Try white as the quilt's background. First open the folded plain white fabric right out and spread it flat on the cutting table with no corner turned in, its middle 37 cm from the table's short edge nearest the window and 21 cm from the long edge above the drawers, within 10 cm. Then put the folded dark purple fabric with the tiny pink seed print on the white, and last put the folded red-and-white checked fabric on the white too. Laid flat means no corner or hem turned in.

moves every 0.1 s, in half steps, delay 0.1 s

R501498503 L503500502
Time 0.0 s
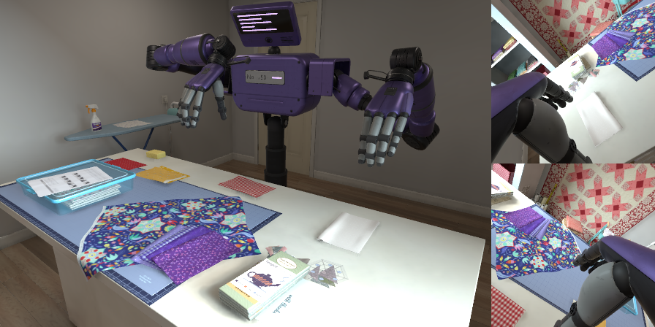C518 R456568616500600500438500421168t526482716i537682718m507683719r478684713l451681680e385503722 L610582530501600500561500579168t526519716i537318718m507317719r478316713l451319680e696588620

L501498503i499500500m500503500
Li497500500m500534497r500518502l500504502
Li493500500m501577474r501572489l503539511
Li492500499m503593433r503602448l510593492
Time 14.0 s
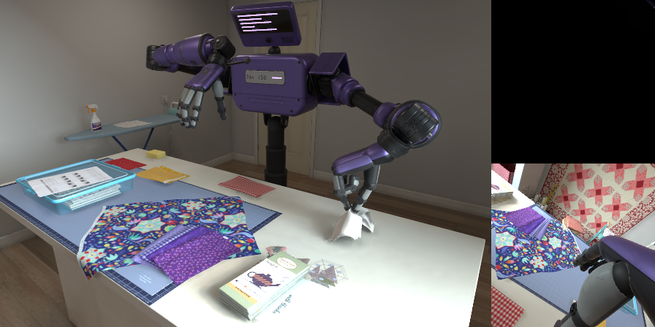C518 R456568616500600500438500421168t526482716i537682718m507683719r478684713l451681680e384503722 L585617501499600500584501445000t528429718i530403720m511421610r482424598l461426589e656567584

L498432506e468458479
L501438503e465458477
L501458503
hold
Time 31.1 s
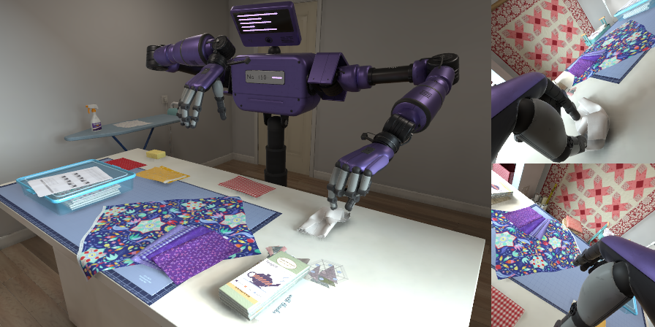C518 R456568616500600500438500421168t526482716i537682718m507683719r478684713l451681680e384503722 L582627518477596486582526551020t526451717i536385719m503424630r482430616l463432605e711520622

L504518501i497500500m501499500
L505510503i496500500m502499500
Li494496500m503499500
Li495500500m503499501
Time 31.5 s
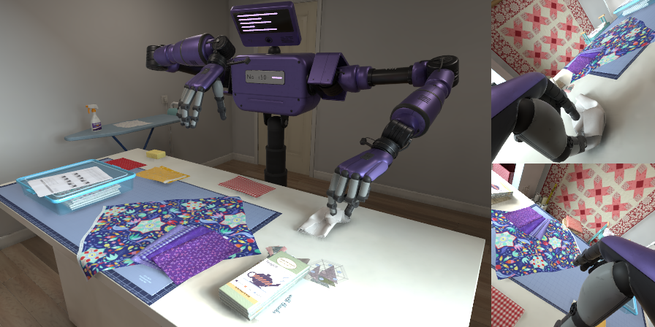C518 R456568616500600500438500421168t526482716i537682718m507683719r478684713l451681680e384503722 L582632518478597486582526551020t526451717i534384720m504424629r483430615l463432605e710522621

Li496501500m503499501
Li497502500
Lt500497500i497504499m502500501
Lt500496500
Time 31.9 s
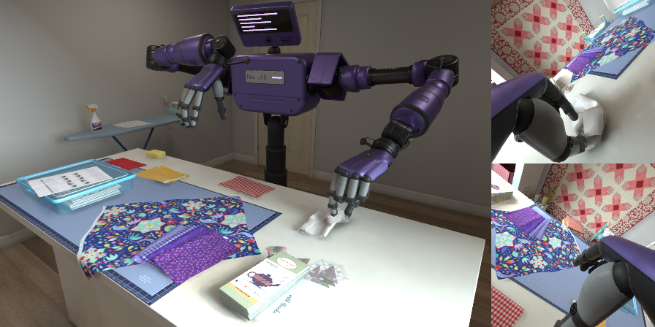C518 R456568617500600500438500421168t526482716i537682718m507683719r478684713l451681680e384503722 L582632518478597486582526551022t526451717i530382720m508424629r483430615l463432605e710522621

L504498501i498504499
Lt500497500i499503500
Lt500497500
Lt500497500i499503500m500499500
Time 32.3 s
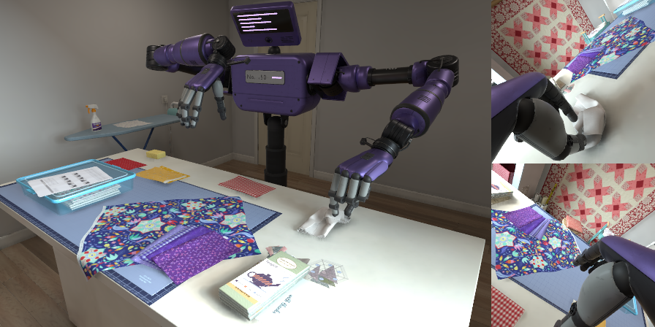C518 R456568617500600500438500421168t526482716i537682718m507683719r478684713l451681680e384503722 L582632518478597486582526551016t526447717i528384719m510425630r483430615l463432605e710522621

Lt500497500i499504500m501499500
Lt500497500i499504500
Lt500497500i500505500
Lt500497500i500505500m500500501
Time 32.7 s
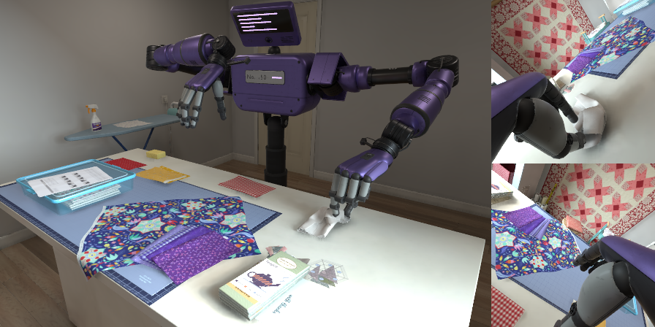C518 R456568617500600500438500421168t526482716i537682718m507683719r478684713l451681680e384503722 L582632518478597486582526551011t527443717i527388720m511424629r483430615l463432605e710522621

Lt500497500i500505500
Lt500497500i500505500
Lt499497500i500506500
Lt499497500i500506500
